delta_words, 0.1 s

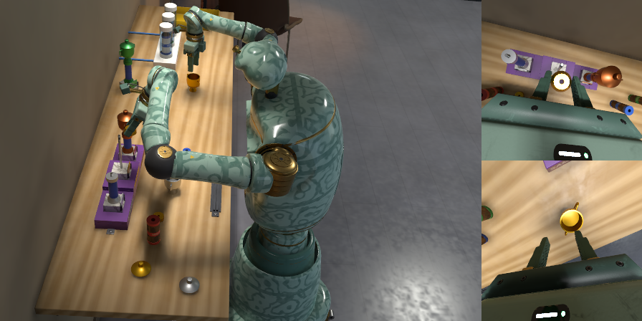R -98 1123 1963, 0 100 0, 31 0 95, 50. L -259 1017 1361, -50 87 0, 0 0 100, 39. Base. Camera 1259, 6 63 77, 100 -9 0

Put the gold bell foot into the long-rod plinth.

R right 0 L left 6 down 1 near 1 close 10 B500500500
